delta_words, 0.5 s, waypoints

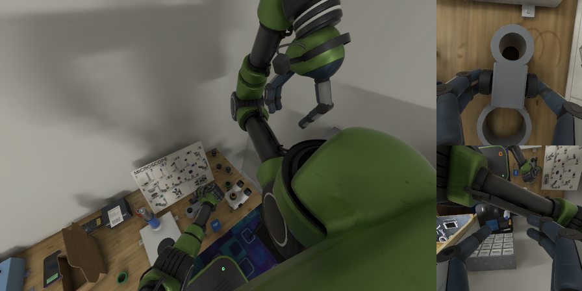R 157 199 281, 0 100 0, -59 0 81, 55, tips 0 -37 145, 12 35 147, -12 35 147. L -120 908 345, -28 94 -20, -56 1 83, 77, tips 0 47 145, 12 -48 146, -12 -48 146. Base. Camera 1707, 0 74 68, 100 0 0

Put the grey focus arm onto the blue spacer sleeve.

R up 1 tipaway 0 open 1t500500500i500500500m500500500 L left 6 up 44 near 4 tipaway 6 ccw 21 tipright 8 close 15t500464492i500533495m500531496 B500500500
